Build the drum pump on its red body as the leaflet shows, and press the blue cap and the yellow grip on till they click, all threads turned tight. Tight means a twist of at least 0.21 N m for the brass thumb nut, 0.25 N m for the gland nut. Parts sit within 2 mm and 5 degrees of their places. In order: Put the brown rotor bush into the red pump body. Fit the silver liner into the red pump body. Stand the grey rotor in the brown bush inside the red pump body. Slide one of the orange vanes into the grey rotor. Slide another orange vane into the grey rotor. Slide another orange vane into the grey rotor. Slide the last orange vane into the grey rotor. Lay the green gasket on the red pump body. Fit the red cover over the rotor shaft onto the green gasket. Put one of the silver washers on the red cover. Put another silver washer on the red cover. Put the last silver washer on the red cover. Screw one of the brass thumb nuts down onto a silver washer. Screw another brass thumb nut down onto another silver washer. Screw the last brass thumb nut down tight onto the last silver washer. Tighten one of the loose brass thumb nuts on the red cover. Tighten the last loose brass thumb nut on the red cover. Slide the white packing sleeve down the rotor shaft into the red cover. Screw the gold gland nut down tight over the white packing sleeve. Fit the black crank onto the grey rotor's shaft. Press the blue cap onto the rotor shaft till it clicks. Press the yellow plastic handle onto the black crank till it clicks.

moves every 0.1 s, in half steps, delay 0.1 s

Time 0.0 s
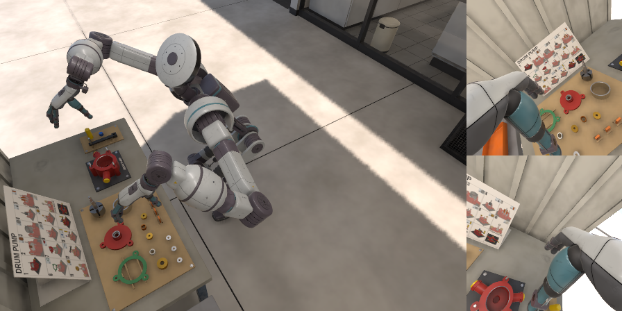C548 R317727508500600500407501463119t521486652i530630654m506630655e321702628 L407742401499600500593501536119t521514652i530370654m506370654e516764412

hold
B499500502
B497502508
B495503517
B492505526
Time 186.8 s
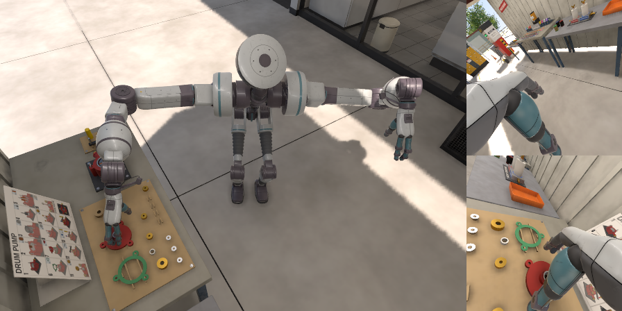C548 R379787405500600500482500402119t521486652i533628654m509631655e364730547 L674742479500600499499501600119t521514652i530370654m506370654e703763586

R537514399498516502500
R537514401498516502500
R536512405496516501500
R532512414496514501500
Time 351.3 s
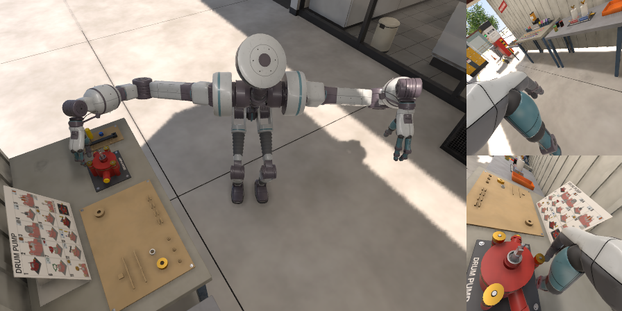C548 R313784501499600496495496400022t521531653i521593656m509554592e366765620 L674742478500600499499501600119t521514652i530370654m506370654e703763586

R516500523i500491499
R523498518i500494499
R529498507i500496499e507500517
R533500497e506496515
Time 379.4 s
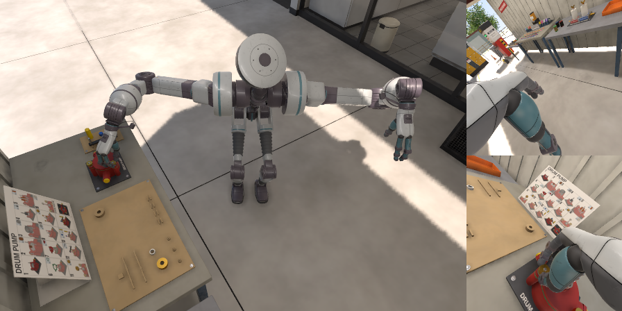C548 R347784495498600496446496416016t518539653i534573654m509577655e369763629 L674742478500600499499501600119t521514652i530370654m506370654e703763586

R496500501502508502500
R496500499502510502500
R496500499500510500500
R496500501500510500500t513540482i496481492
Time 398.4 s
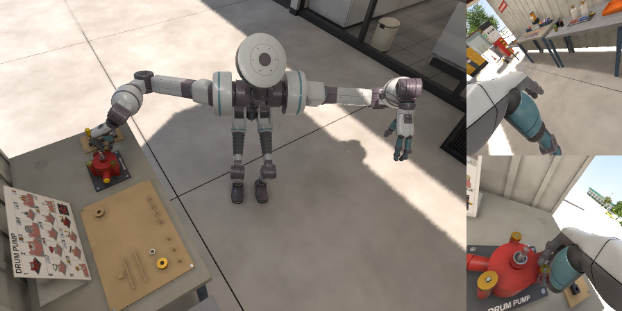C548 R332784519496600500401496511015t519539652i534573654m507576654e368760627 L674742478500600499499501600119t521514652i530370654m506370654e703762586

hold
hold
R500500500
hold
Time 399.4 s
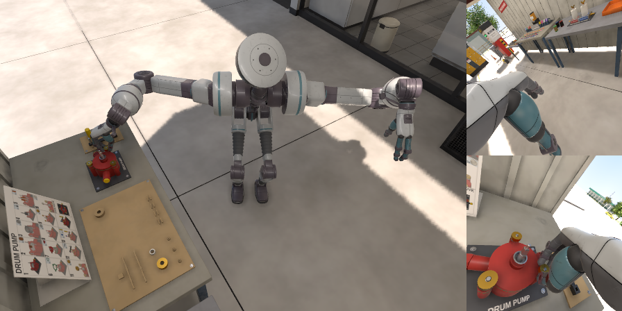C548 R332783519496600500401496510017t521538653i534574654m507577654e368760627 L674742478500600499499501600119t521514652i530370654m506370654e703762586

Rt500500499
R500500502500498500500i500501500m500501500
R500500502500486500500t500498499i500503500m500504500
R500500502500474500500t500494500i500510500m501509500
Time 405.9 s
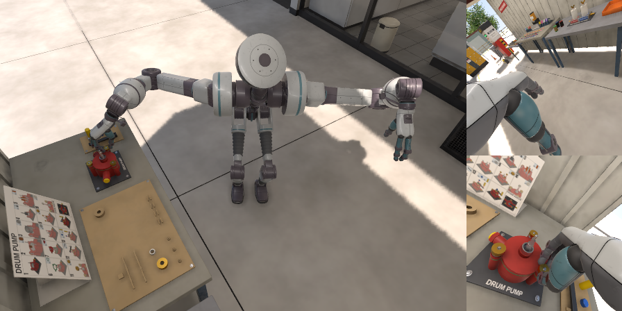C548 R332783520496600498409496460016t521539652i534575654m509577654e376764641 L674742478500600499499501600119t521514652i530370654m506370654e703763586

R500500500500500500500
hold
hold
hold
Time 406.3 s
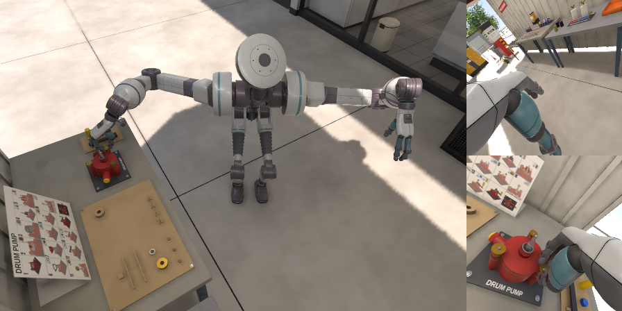C548 R332783520496600498409496460016t522540652i534575654m509577654e376764640 L674742478500600499499501600119t521514652i530370654m506370654e703763586

hold
R500500502500500500500t507532487i497485494m498483492
Rt503514496i499493498m499493497
Rt500499500i500501500m501500500
Rm501501500
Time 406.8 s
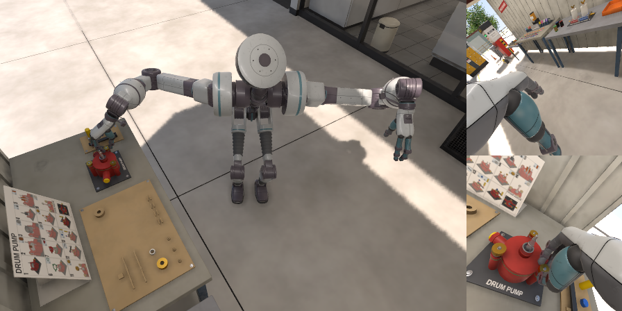C548 R333783519496600499409496459017t522539652i534575654m508578654e376764640 L674742478500600499499501600119t521514652i530370654m506370654e703763586

Rt500499500
R500498500i499500500m500501500
R500490500t500499500i500501500m500502500
R500480500t500494500i500506500m500506500
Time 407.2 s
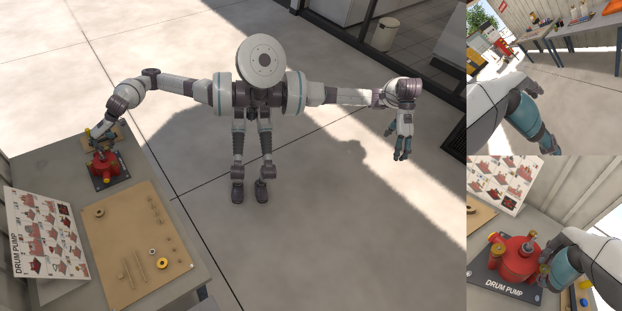C548 R332783520496600499409496459022t522537653i534578654m509579655e376764640 L674742478500600499499501600119t521514652i530370654m506370654e703763586

R500476500t500492500i500509500m500507500
R500480500t500494500i499507500m500505500
R500490500i499503500
hold
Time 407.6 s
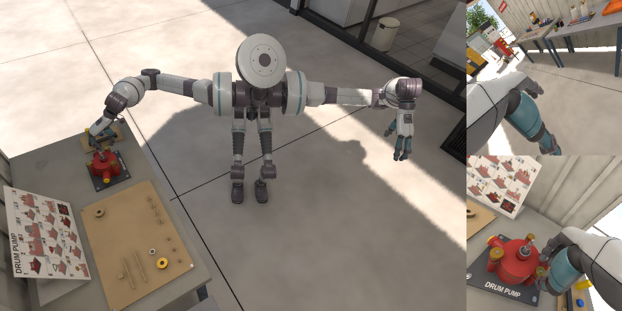C548 R332778520496600498409496460036t521530653i534586654m509586655e375763639 L674742478500600499499501600119t521514652i530370654m506370654e703763586

hold
Rt500500501
Rt500496502i500506502m499495497
Rt500483503i497521503m498480483
Rt500468501i495535501m498472463
Rt500464498i491533498m500475451
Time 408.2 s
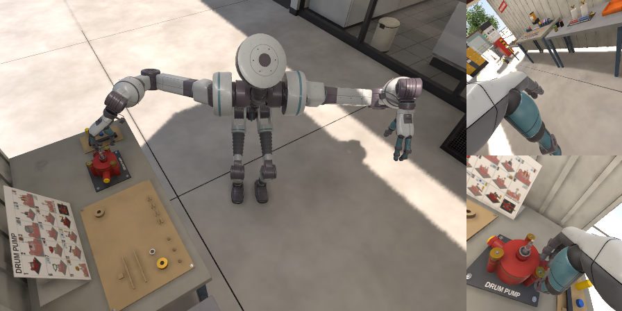C548 R332779520496600499409496460045t521520655i532599657m508573644e375763639 L674742478500600499499501600119t521514652i530370654m506370654e703763586

Rt501472496i493524495m501489461
Rt500485497i493511497m501499477
Rm501499489
hold
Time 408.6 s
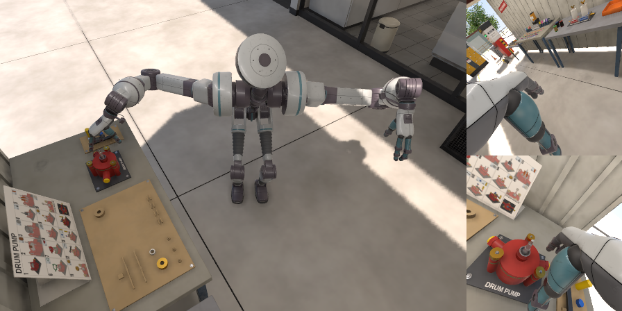C548 R332779520496600499409496460085t521487652i523630653m508556597e375763639 L674742478500600499499501600119t521514652i530370654m506370654e703763586

R502496498t500503501i499498501
R506480489500498500500t500506501i500496501m500500499
R514462476500492500500t500509501i500493501
R526446456500486500500t500510500i500491501e475482455
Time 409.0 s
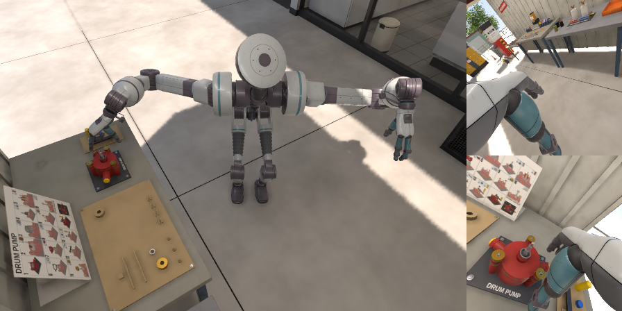C548 R333775518496600498409496458079t521491653i522626654m509554593e374763638 L674742479500600499499501600119t521514652i530370654m506370654e703763586

R535440437500482500500t500510500i500490501e467474440
R544456420500480500500t500511500i500489500e467476432
R549478413500480500500t500511500i500489500e469480430
R551500411500482500500t500510499i500489499e472480435
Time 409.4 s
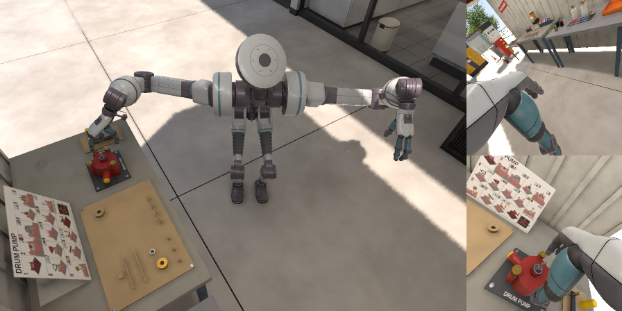C548 R341765503497600498416496446060t521504653i522613655m509554593e368759626 L674742478500600499499501600119t521514652i530370654m506370654e703763586

R551518411500482500500t501510494i500490494
R551524411500482500500t502511486i501489488
R549528411498482500500t502511483i502490484
R549528411498482500500i503491486
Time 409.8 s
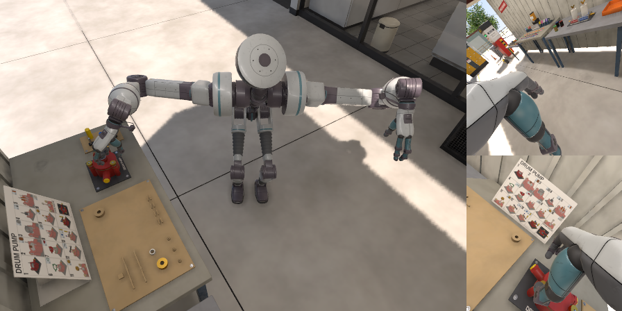C548 R353769484497600498424496435037t523518644i522598646m509554593e362755611 L674742478500600499499501600119t521514652i530370654m506370654e703763586

R551526413498484500500t501506492i502491492e487482431
R551526411498484500500t501507497i501496497e487480431
R551528411498482500500t500504498i500497499e489482429
R549528411500482500500i500497500e492482426
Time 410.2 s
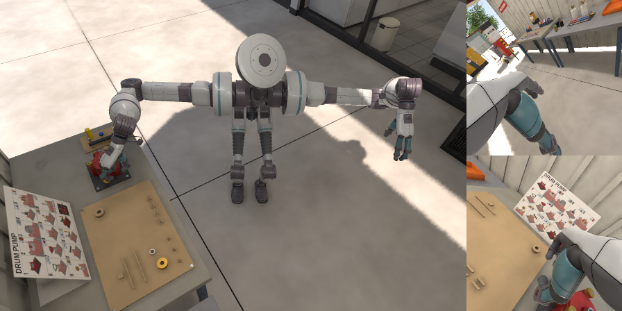C548 R364775464497600498433496426024t524527634i525588635m509555593e359751596 L674742478500600499499501600119t521514652i530370654m506370654e703763586

R549526411500482500500
R549526411498484500500t500502500
R551528413498484500500i500498500m500500499
R551528413498482500500t501508498i501493497m500500497
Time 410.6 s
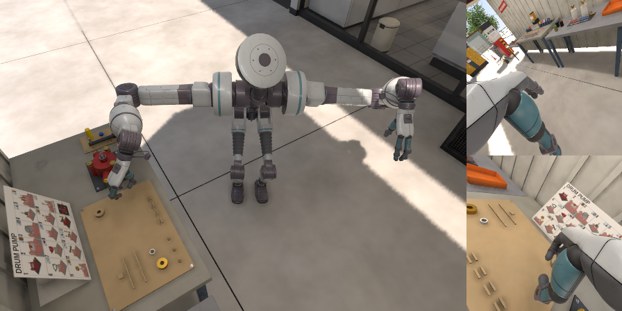C548 R374781444498600498443497418021t524528633i525586635m509555593e358747578 L674742478500600499499501600119t521514652i530370654m506370654e703763586

R549526411498482500500t500502500i500501500m500499500
R549526411498484500500i500502500m500500501
R549526411498484500500i499504502e515494419
R549528413498482500500e517500420
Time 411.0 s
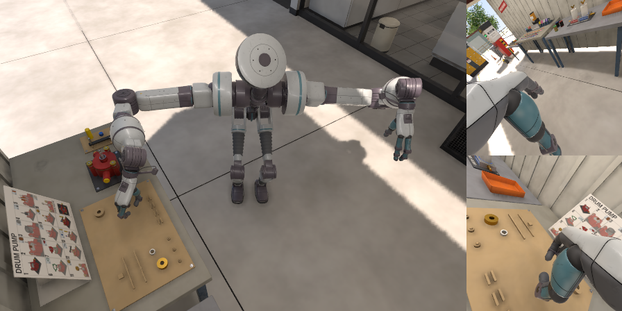C548 R386787425498600498454497411018t524532633i525585635m509554593e360744560 L674742478500600499499501600119t521514652i530370654m506370654e703763586

R549528411498482500500e521500420
R551526411498482500500e523496421
R551526413498484500500e527500421
R546524416498484500500e528506426
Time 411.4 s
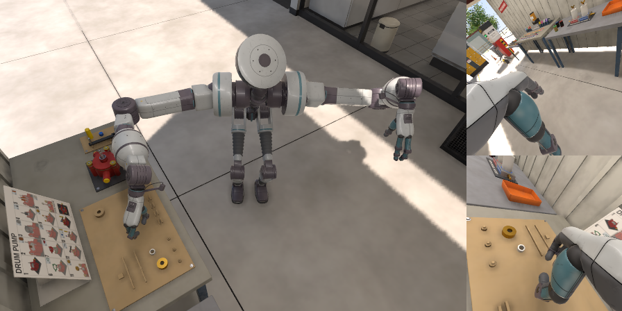C548 R397793405499600498467497406019t524531633i525586636m509554593e364744541 L674742478500600499499501600119t521514652i530370654m506370654e703763585

R541522424498486500500
R530518442498490500500
R520510463498492500500e518482466
R509504483
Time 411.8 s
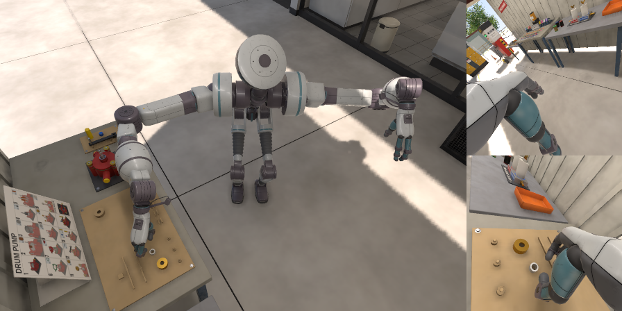C548 R405798390500600498476498403019t524531633i525586636m509554593e371744526 L674742478500600499499501600119t521514652i530370654m506370654e703763585

hold
hold
R498500500
hold
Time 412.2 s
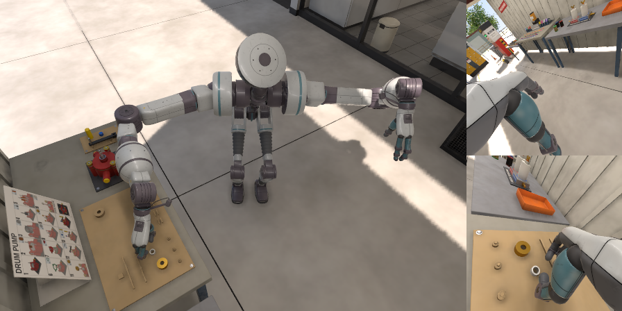C548 R405798389500600497477497403019t524531633i525586636m509554593e372742524 L674742478500600499499501600119t521514652i530370654m506370654e703763586

hold
R505512497
R510526491500500502500
R509536493
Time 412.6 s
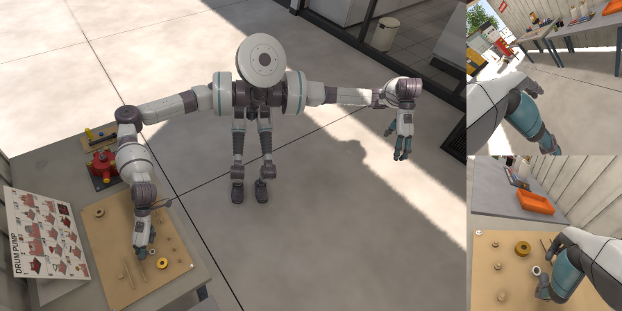C548 R406799388500600497477497403019t524531633i525586636m509554593e372742524 L674742479500600499499501600119t521514652i530370654m506370654e703763586

R505538497
R500532500
R500526500
R500516500
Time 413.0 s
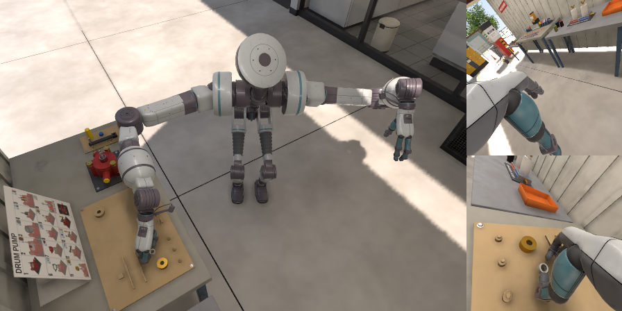C548 R407807388499600497477497403019t524531633i525586636m509554593e373743522 L674742478500600499499501600119t521514652i530370654m506370654e703763586

hold
hold
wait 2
R500504500
R500508500
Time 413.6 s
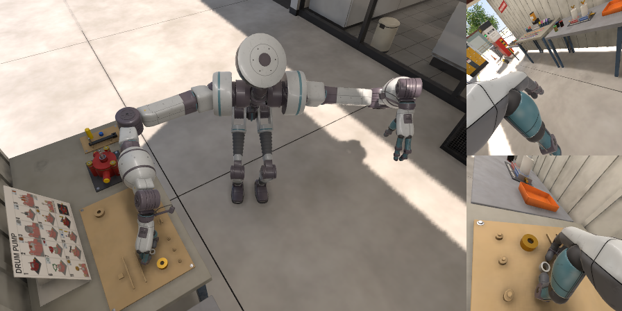C548 R407808388499600497477497403019t524531633i525586636m509554593e373744522 L674742478500600499499501600119t521514652i530370654m506370654e703763586

R500510500
R500500500
hold
hold
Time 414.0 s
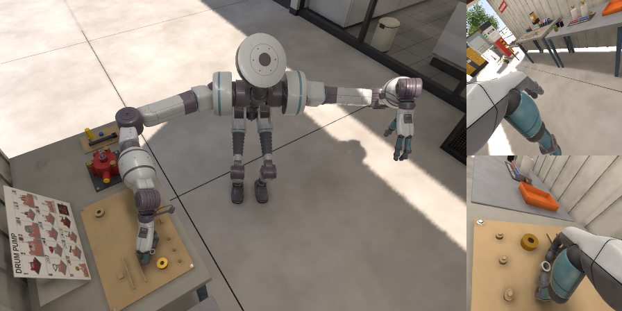C548 R407809388499600497477497403019t524531633i525586635m509554593e373744522 L674742478500600499499501600119t521514652i530370654m506370654e703763586

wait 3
Rt500501500i500498500
Rt500505500i501495500
R500502500i501495500
Ri501495500
R500504500i500495500
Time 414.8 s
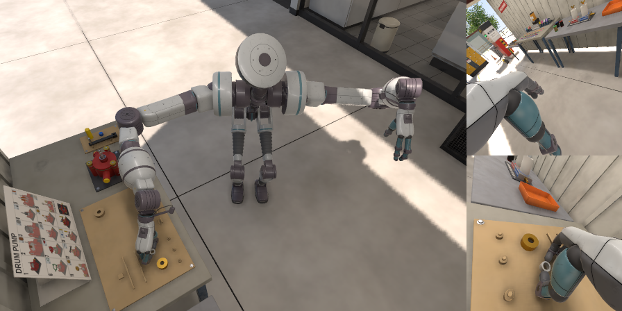C548 R407809388499600497477497403013t524535633i526581635m509554593e373744522 L674742478500600499499501600119t521514652i530370654m506370654e703763586

Rt500501500i500495500
Rt500502500i500495500
Rt500498500i500499500
Rt500500499i500499499m500500498
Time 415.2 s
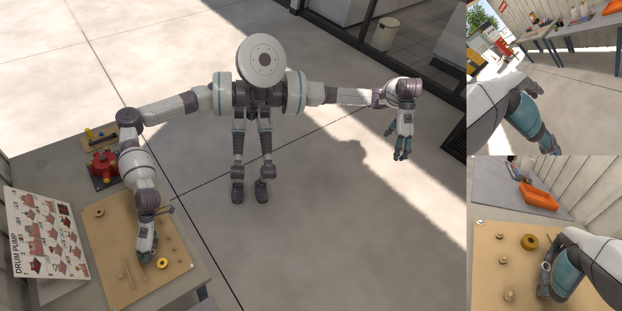C548 R407809387499600497477496403009t524536633i526577635m509554593e373744522 L674742478500600499499501600119t521514652i530370654m506370654e703763586

Rt501502498i501497498m500499496
R500502500
Rt501504499m500500496
Rt500503500i500496499m500500496
Rm500500496
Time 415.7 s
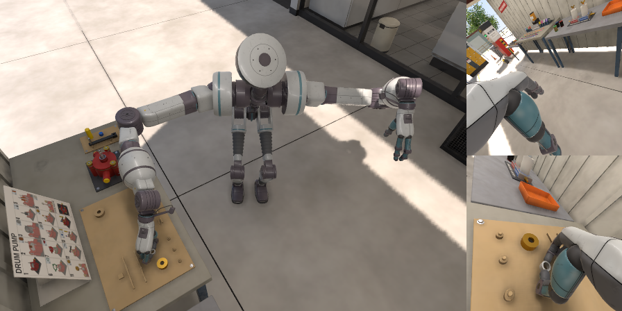C548 R407809388499600497477497403008t525537632i527576634m509554589e373744522 L674742478500600499499501600119t521514652i530370654m506370654e703763586

Rm500500496
hold
R500494500m500500496
R500486502
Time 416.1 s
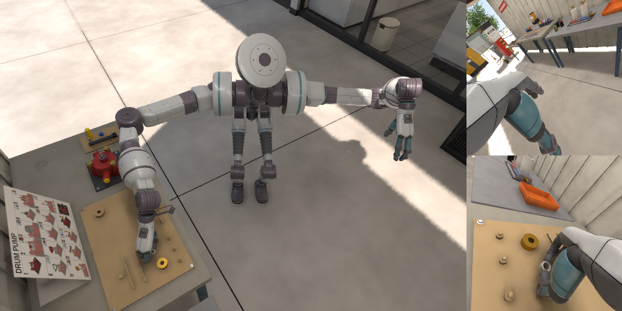C548 R407809387499600497477497403008t524537633i526576635m509554584e373744522 L674742478500600499499501600119t521514652i530370654m506370654e703763586

R497472506m500500496
R492458513
R473454538
R455460565t500504499m500502499
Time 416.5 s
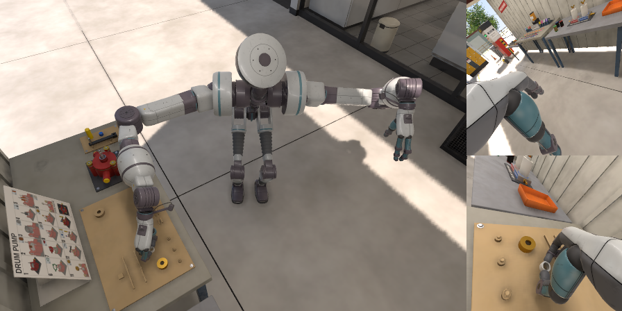C548 R406803389499600497477496403008t524537633i526576635m509554580e372742524 L674742478500600499499501600119t521514652i530370654m506370654e703763586

R444468582
R443474586
R443476586
R444478584
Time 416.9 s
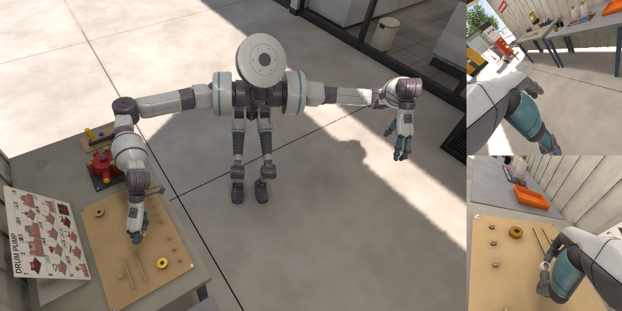C548 R395796405499600496477496403009t524537633i526576635m509556579e364742542 L673742479500600499499501600119t521514652i530370654m506370654e702763586

R442476584
R441476586
R443478586
R443476586
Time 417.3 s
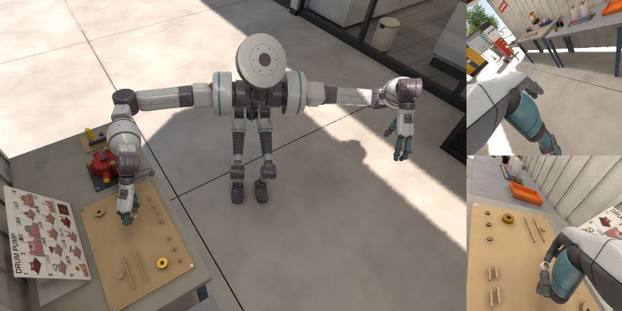C548 R383791424499600496477496403009t524537633i526576635m509556579e359744562 L674742478500600499499501600119t521514652i530370654m506370654e703763586

R444476584
R442476584e498518587 Le500500498
R442476584e500514585
R443476586e504516584
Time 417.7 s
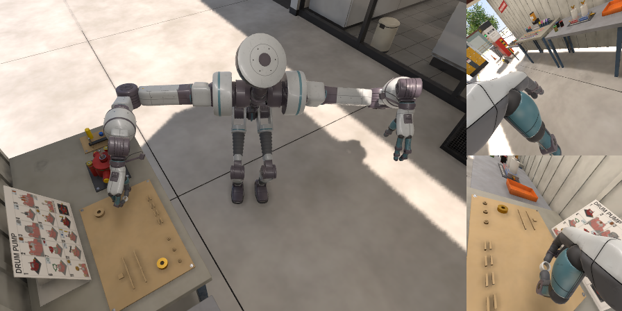C548 R371785442499600496477496403009t524537633i526576635m509556579e358749582 L674742478500600499499501600119t521514652i530370654m506370654e702763586

R443474586500500500500
R442476584
R442478584
R444476584e515520569
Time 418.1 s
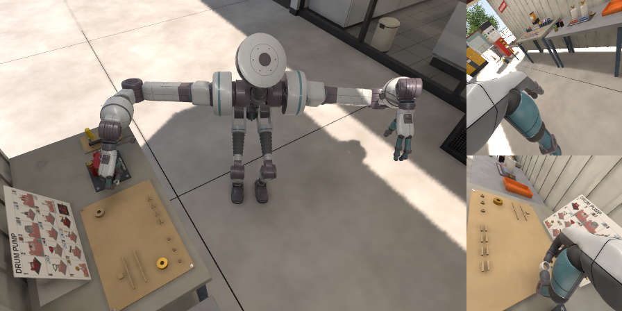C548 R358780461499600496477495403009t524537633i526576635m509556579e360754600 L674742478500600499499501600119t521514652i530370654m506370654e702763586

R444476584e516514563
R444476584e517516558
R444476584e518518554
R444476584e518516550
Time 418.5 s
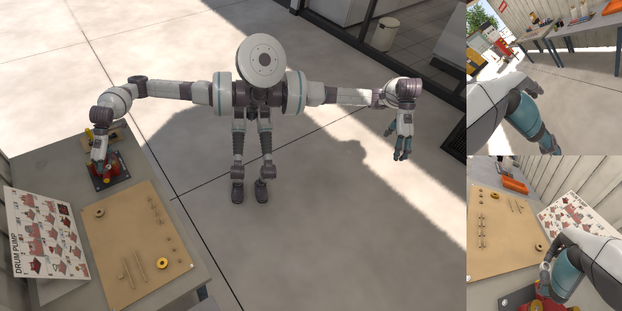C548 R346775480499600496477495403009t524537633i526576635m509556579e363758614 L674742478500600499499501600119t521514652i530370654m506370654e702763586

R446480580
R449482575
R462488557
R476494537
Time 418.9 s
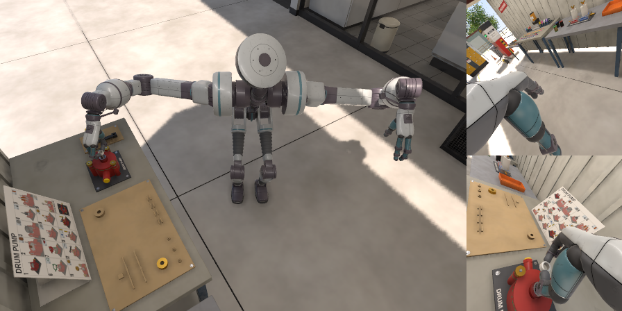C548 R334770498499600495477495403009t524537633i526576635m509556579e368762625 L674742478500600499499501600119t521514652i530370654m506370654e703763586

R487498516
R495500505
hold
hold
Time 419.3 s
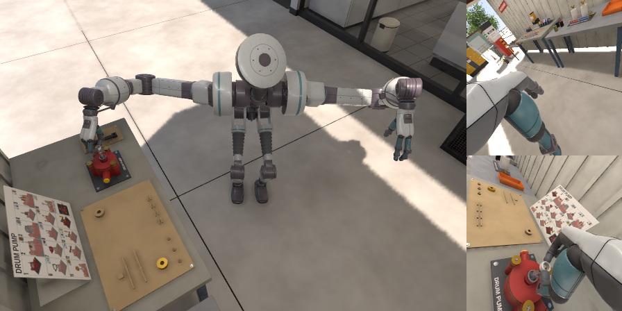C548 R331769503499600496477496403009t524537633i526576635m509556579e369764627 L674742478500600499499501600119t521514652i530370654m506370654e703763586

hold
R498502498502500500500
hold
R498504498502500498500
R498506498
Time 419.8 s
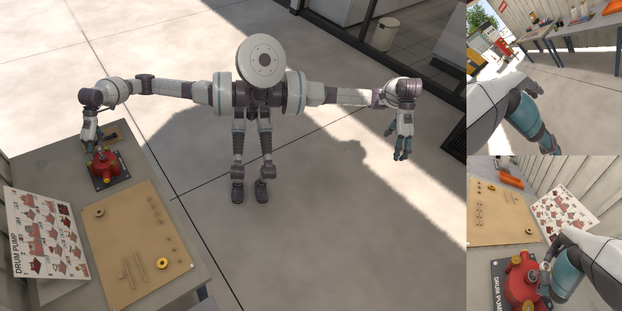C548 R331769503499600497477497403009t524537633i526576635m509556579e368763626 L674742478500600499499501600119t521514652i530370654m506370654e703763586

R500508498
R500510500
R500510500
R500510500
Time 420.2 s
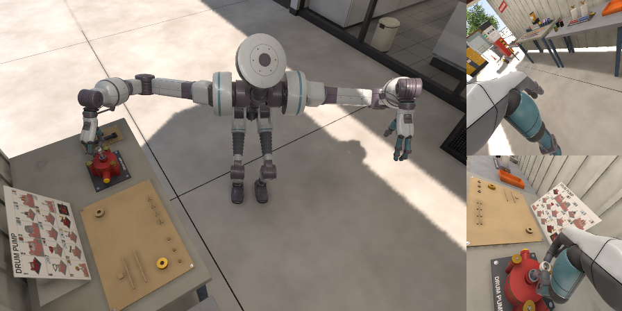C548 R331771503499600498477498403009t524537633i526576635m509556579e368763626 L674742478500600499499501600119t521514652i530370654m506370654e703763586

R500512500
R500512500
R500510500
R500510500e501494504
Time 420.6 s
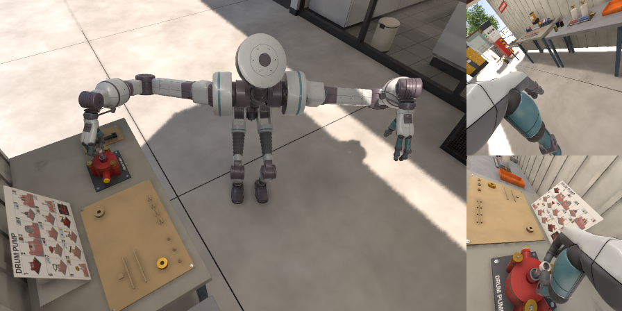C548 R331774503499600498477498403009t524537633i526576635m509556579e369764627 L674742478500600499499501600119t521514652i530370654m506370654e703763586

R500510500
R500510500
R500510500
R500512500
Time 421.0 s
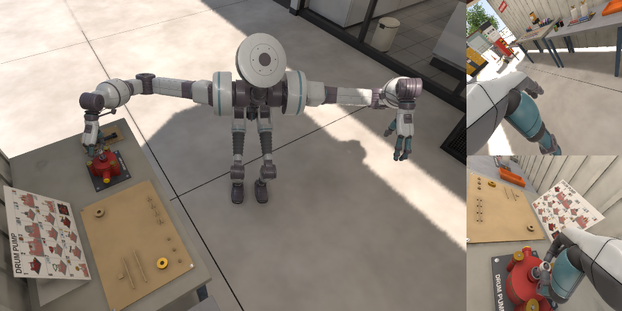C548 R331776503499600498477498403009t524537633i526576635m509556579e369763628 L674742478500600499499501600119t521514652i530370654m506370654e702763586

R500512500
R500510500
R500510500
R500510500
